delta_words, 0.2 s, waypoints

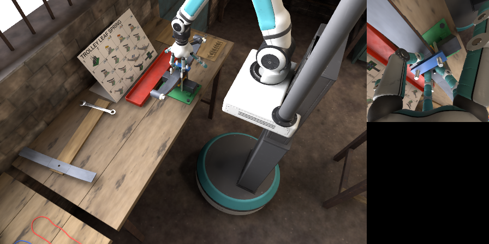R -10 917 918, 0 100 0, -47 0 -88, 38, tips 0 -27 146, 113 -37 129, 16 22 146, -16 22 146, -113 -37 129. Base. Camera 1923, 0 85 53, 100 0 0

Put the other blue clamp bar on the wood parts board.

R down 1 tipaway 0 close 14t500509500i500499500m495493500r505493500l501500501 B500500500
